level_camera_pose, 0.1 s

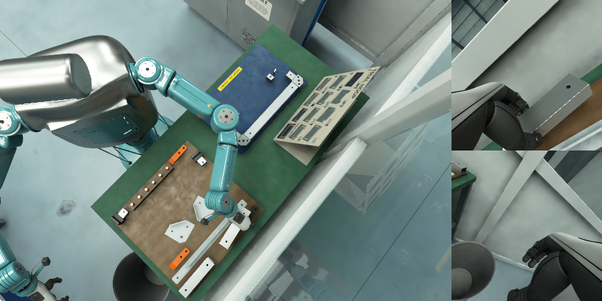R -615 1095 -284, 0 100 -1, 43 0 -90, 53, tips 15 13 125, 21 81 125, 4 80 126. L 56 1092 -33, 1 100 -1, -83 1 56, 34, tips 15 -22 124, 20 -71 125, 4 -72 125. Base. Camera 1201, 0 97 23, 100 0 0
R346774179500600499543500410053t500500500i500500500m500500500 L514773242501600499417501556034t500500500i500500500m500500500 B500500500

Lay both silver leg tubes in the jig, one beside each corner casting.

R346774179500600499543499410053i500501500m500499500 L518771255500600500411500546019t502474492i500518495m500510497
